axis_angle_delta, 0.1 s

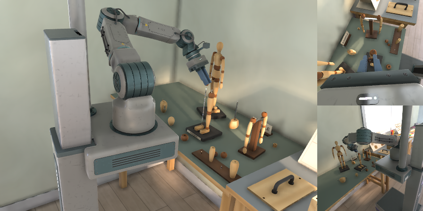R 502 204 267, 30 -54 -79, -88 -48 0, 17. Base. Camera -261 -812 703, 41 81 -41, 90 -44 4

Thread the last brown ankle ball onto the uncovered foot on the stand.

position: 0.1 0.0 -0.5; gripper: 1.2
base: 0.0 0.0 0.0
